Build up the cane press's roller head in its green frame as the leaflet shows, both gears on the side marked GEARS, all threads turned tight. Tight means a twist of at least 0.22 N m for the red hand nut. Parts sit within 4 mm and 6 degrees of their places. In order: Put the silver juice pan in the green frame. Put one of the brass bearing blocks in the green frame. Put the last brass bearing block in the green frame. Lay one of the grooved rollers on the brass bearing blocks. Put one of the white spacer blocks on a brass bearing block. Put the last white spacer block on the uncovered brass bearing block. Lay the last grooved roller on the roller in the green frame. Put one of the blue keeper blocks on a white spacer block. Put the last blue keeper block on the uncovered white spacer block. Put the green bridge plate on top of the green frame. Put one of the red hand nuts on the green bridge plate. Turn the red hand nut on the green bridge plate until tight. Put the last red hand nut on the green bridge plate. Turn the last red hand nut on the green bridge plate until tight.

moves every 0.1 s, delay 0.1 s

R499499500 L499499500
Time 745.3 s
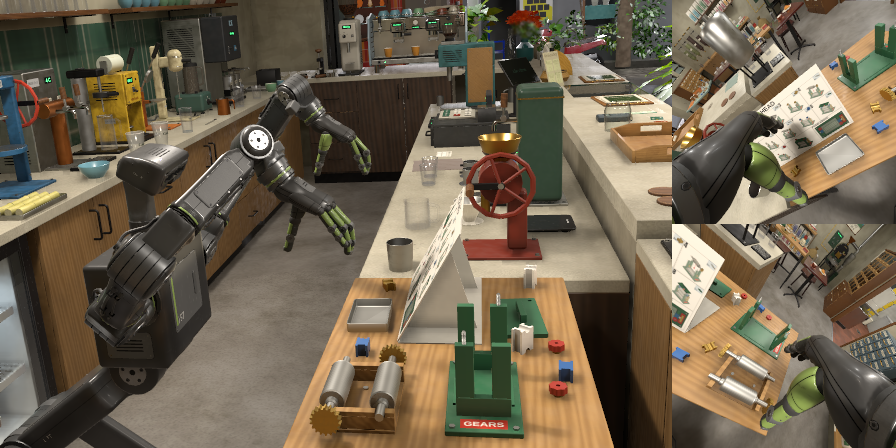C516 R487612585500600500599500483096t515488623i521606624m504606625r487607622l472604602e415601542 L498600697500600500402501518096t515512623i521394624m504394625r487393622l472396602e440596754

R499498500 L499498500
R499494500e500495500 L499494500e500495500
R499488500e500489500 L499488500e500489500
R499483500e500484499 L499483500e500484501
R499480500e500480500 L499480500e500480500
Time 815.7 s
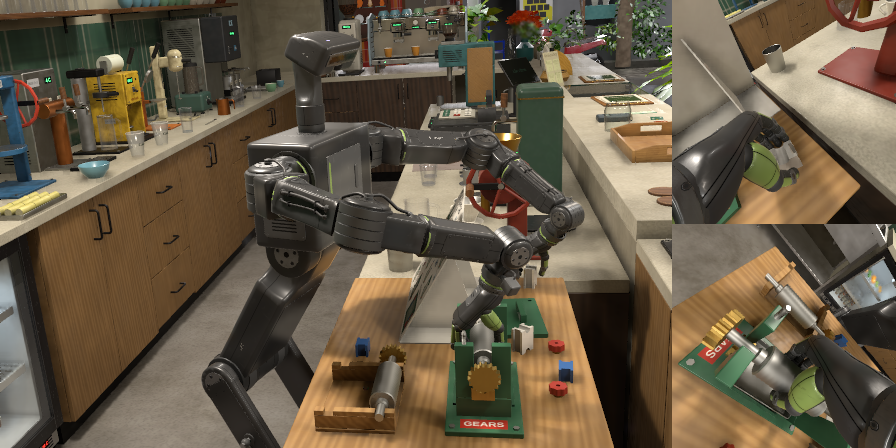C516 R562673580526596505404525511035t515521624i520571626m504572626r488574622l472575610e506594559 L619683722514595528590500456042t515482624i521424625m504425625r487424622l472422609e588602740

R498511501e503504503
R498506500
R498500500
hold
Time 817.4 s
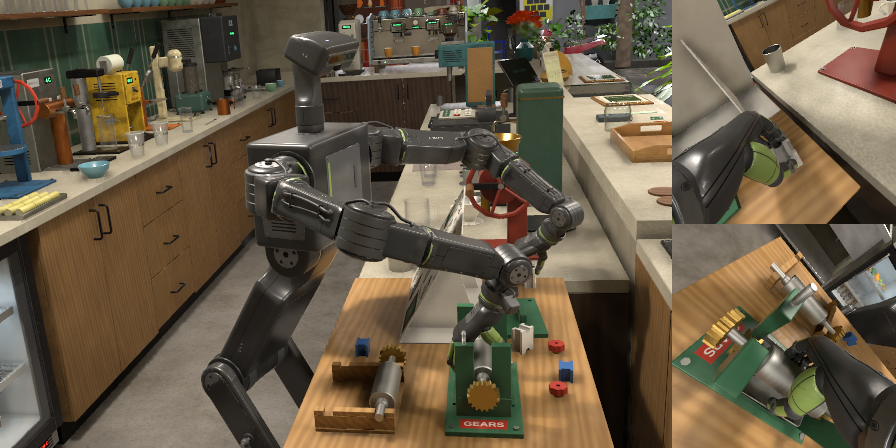C516 R562680580526596505404526511059t515510624i520584626m504584625r488584622l472586610e508598560 L619683722514595527590500456021t518470624i519433625m504435625r488438621l473436609e589602740

R498484500 L498483498500499500500t499470488i501519494m500509497r500503499
R498470500 L494474487500494500500t499472489i501518494m501508497e502486497
R497459501 L486470469500486500500t498474490i501517495
R490454502 L480471454500480500500t498476491i501516495m501507497
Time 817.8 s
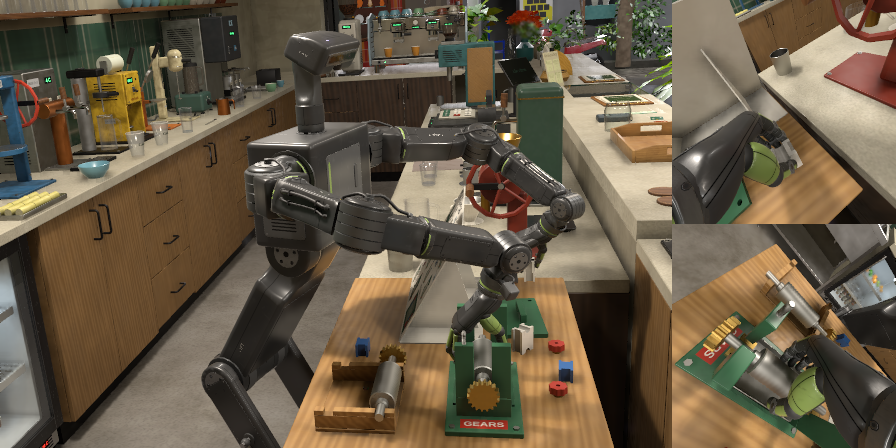C516 R561671581526596505404526511059t515510624i521584626m504584625r488584622l472585610e506595559 L618676718512595528592500462021t517470624i520433625m504435625r487437622l473437609e589599740

R477456506 L477476447500477500500t497477492i500515496r501503499
R464460510 L475478445501476499500t498478492i499514496
R455465513 L475479445500475500500i499513496m500506498e504496480
R450467515500500500500 L475479444500475500500r500503499e503494480
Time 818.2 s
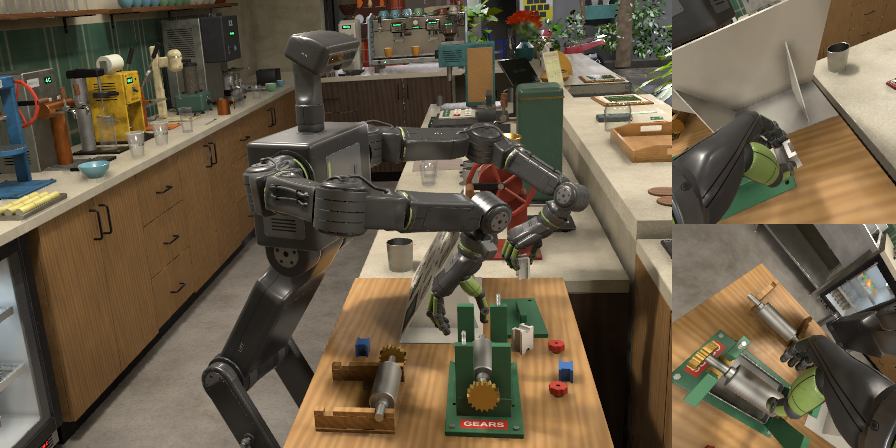C516 R551653584527596505404526511059t515510624i521584626m504584625r488584622l472585610e498585554 L607666696502595531600500495022t515471624i521434625m504435625r488436622l473437609e590597734

R448468516 L476479444500475500500t499476492i500513496m500507498e503496480
R449469515 L476480444500475500500t500474490i500515495r500504499e502496482
R452471514 L476480446499475499500m500508497e502497486
R460475513e473490494 L476479445499475499500e500495485
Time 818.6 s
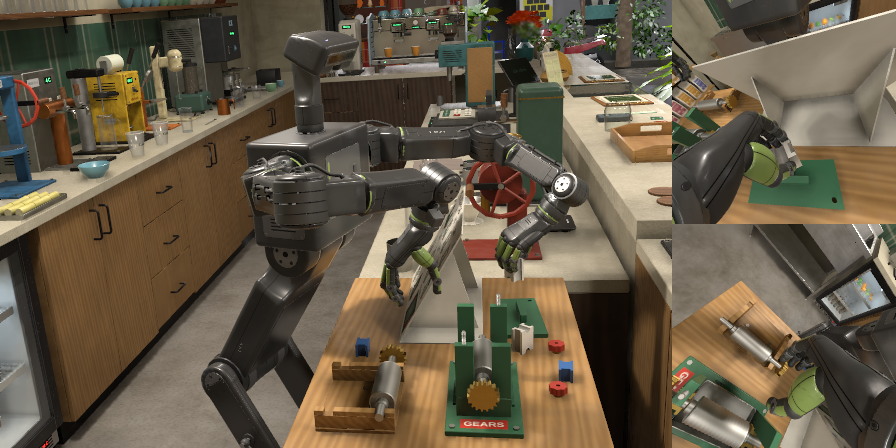C516 R529639591527596504404527511059t515510624i521584626m504584625r488584622l472585610e482579548 L596657672490595530595500531022t514471624i521434625m504435625r487435622l473437609e591595726

R471482510e482491497 L476480446499475500500i499514496e501493485
R483489506 L477480445499475500500e501492483
L476481445499475500500e500492483
L476479445499475499500e500490482
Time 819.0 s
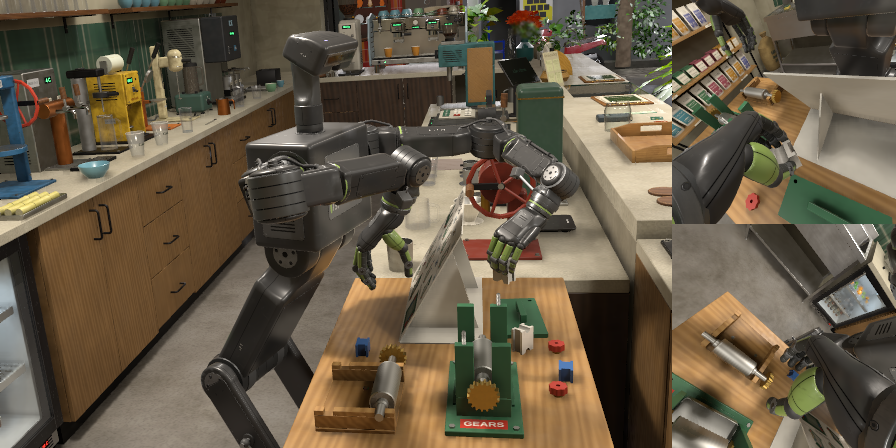C516 R519633594527596504404526511059t515510624i521584626m504584625r488584622l472585610e474576547 L584648648480595524578500563022t515471624i521434625m504435625r487436622l473437609e592592720

L476480446500475499500e499489481
R498499501 L476479446499475499500e498486479
L476479446499475499500t500475491e496480478
L477483448499475499500e495481473
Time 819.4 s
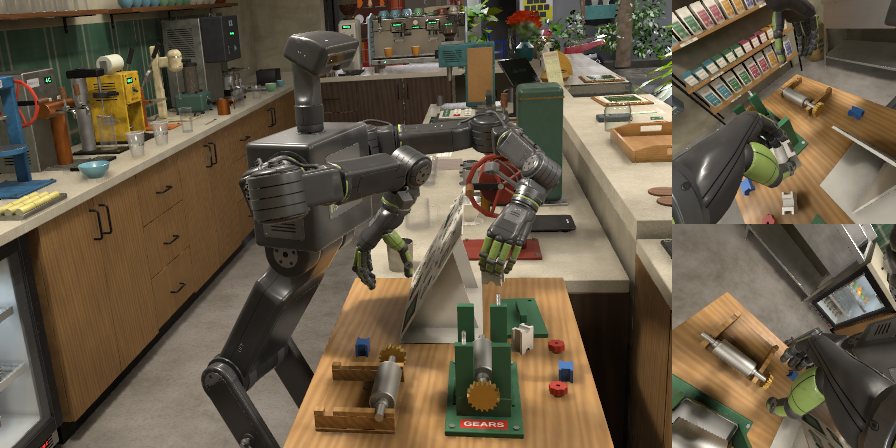C516 R518633594526596505404526511059t515510624i521584626m504584625r488584622l472585610e473576547 L572639622472595515546499589022t515471624i521434625m504435625r487436622l473437609e590584709

L477488449499476499500e493482471
L482498461499481499500e493487475
L491512480499490499500e496499485
L498515495e499506494
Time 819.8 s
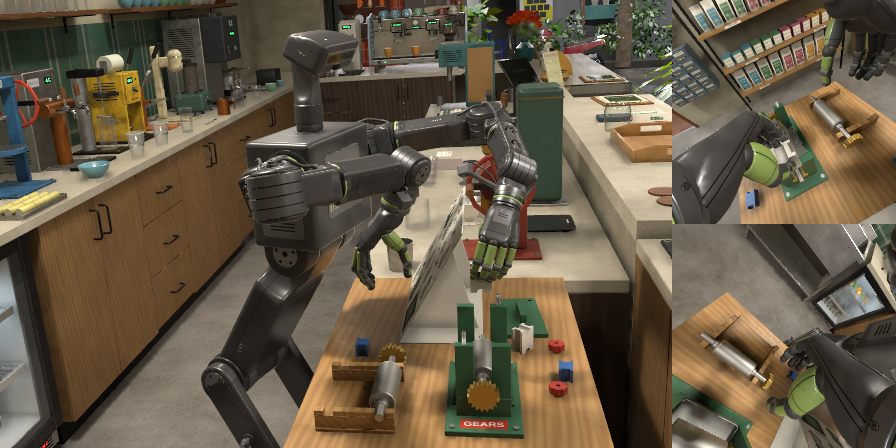C516 R518633594526596505404526511059t515510624i521584626m504584625r488584622l472585610e473576547 L563637605470595508522499598022t514471624i521434625m504435625r487436622l473437609e588579700

L501508501e500504499
hold
hold
hold
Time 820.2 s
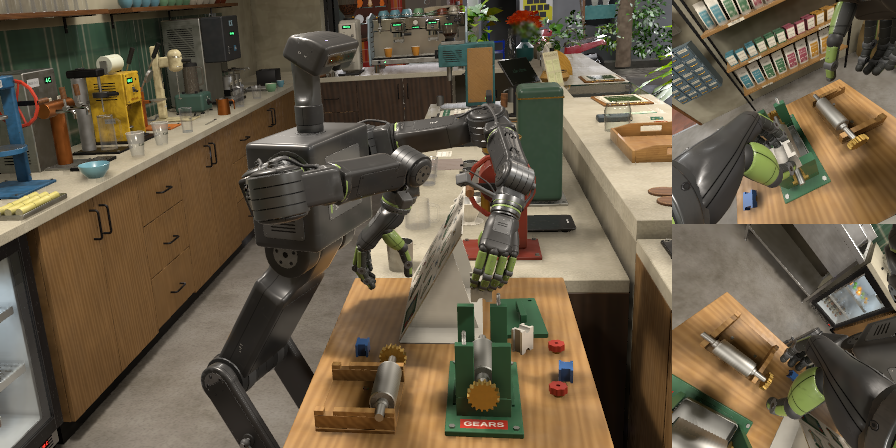C516 R519633594526596505404526511059t515510624i521584626m504584625r488584622l472585610e473576547 L564641605470595507521500598022t514471624i521434625m504435625r487436622l473437609e587580699

hold
hold
R501499502 L501499502
hold
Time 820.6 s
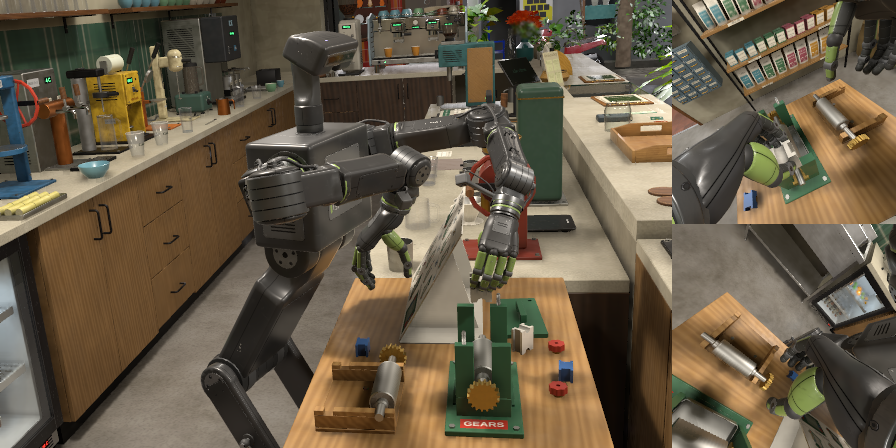C516 R519633594526596505404526511059t515510624i521584626m504584625r488584622l472585610e474576547 L564641605470595507521500598022t514471624i521434625m504435625r487436622l473437609e588580699

hold
hold
hold
L500501502499501501500t500476491m501507497
L500504502497502501500
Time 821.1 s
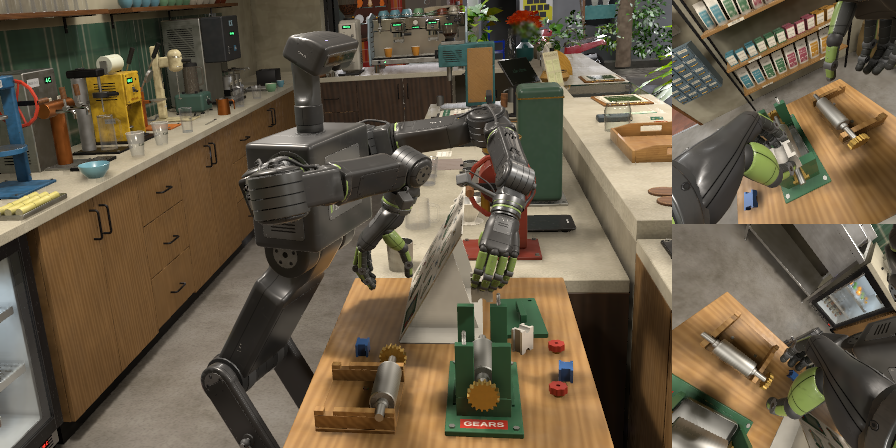C516 R519633594526596505404526511059t515510624i521584626m504584625r488584622l472585610e474576547 L564641605470595507521500598022t514471624i521434625m504435625r487436622l473437609e588580699

R500499502 L500505503497503501500
L500505503497503501500
L500505502
L499504502
